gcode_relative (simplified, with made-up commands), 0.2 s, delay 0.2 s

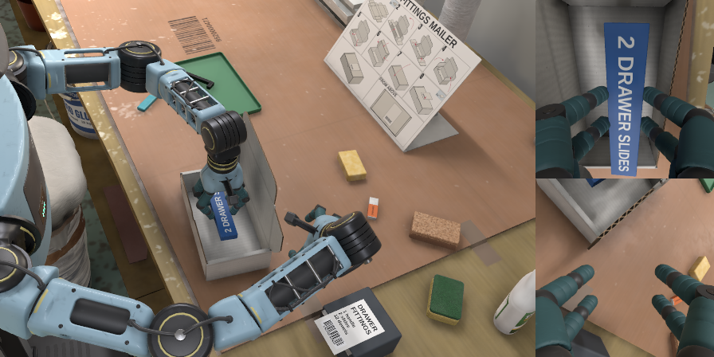R 601 -161 154, -2 58 -82, 60 66 45, 61, tips 19 -39 131, 19 38 131, -19 38 131, -19 -39 131. L 461 5 96, -1 1 -100, -100 -3 1, 31, tips 19 24 130, 19 -23 130, -19 -23 130, -19 23 131. Base. Camera 270 -739 1061, 24 62 -75, 96 -28 8

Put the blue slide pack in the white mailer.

T1 G91 G1 X-0.3 Y0.4 Z0.2 A0.0 B0.0 C0.0 S61.1
T2 G91 G1 X0.0 Y0.0 Z0.0 A0.0 B0.0 C0.0 S15.7
